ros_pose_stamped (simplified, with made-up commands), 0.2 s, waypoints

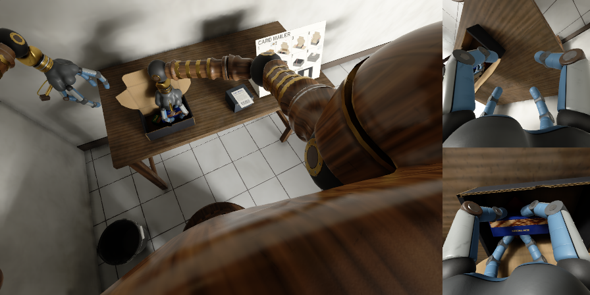R 717 -85 857, 0 0 -100, 82 58 0, 55, tips 0 -40 176, 36 -9 175, -9 35 174, -34 13 174. L 860 203 1022, -5 -34 -94, 7 94 -34, 109, tips 0 64 179, 64 0 178, 0 -64 178, -64 0 178. Base. Camera 93 -28 1681, 36 -20 -91, -47 -88 0
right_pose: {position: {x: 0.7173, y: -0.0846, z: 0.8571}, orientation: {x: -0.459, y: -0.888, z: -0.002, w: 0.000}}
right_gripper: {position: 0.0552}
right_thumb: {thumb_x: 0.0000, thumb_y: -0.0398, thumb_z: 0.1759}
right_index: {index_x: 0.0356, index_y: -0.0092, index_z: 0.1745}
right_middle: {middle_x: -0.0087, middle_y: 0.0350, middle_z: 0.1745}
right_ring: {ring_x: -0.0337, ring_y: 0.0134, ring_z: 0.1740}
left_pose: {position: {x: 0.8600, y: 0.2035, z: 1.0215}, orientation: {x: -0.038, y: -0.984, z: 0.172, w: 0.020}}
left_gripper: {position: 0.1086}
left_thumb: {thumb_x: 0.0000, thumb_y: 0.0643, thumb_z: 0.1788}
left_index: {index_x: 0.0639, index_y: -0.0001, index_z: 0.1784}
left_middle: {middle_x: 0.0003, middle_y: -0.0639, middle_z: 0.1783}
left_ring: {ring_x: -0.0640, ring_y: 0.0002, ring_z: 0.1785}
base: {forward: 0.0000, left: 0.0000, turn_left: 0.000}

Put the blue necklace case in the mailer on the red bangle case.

right_pose: {position: {x: 0.7172, y: -0.0846, z: 0.8570}, orientation: {x: -0.459, y: -0.889, z: -0.001, w: 0.000}}
right_gripper: {position: 0.0580}
right_thumb: {thumb_x: 0.0000, thumb_y: -0.0412, thumb_z: 0.1752}
right_index: {index_x: 0.0377, index_y: -0.0079, index_z: 0.1745}
right_middle: {middle_x: -0.0083, middle_y: 0.0372, middle_z: 0.1745}
right_ring: {ring_x: -0.0351, ring_y: 0.0129, ring_z: 0.1741}
left_pose: {position: {x: 0.8598, y: 0.2033, z: 1.0218}, orientation: {x: -0.038, y: -0.984, z: 0.172, w: 0.021}}
left_gripper: {position: 0.1089}
left_thumb: {thumb_x: 0.0000, thumb_y: 0.0645, thumb_z: 0.1788}
left_index: {index_x: 0.0643, index_y: -0.0001, index_z: 0.1785}
left_middle: {middle_x: 0.0003, middle_y: -0.0642, middle_z: 0.1784}
left_ring: {ring_x: -0.0643, ring_y: 0.0002, ring_z: 0.1785}
base: {forward: 0.0000, left: 0.0001, turn_left: 0.000}
